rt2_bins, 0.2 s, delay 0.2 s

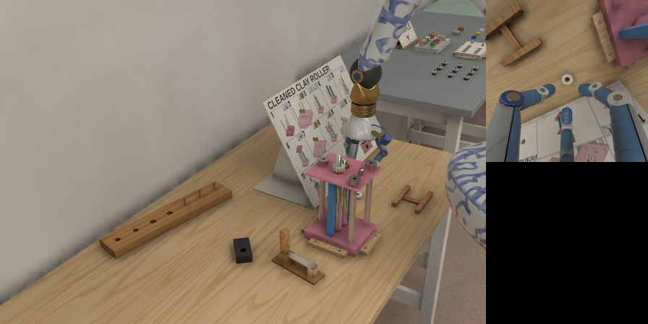R 443 167 93, -1 1 -100, 49 87 0, 40, tips 0 -28 146, 24 14 146, -24 14 147. Base. Camera -532 914 785, 80 -35 -48, -42 -91 -5

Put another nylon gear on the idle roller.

0 128 129 120 128 128 128 183 128 128 128 128 128 128 128 128 128 128 128 128
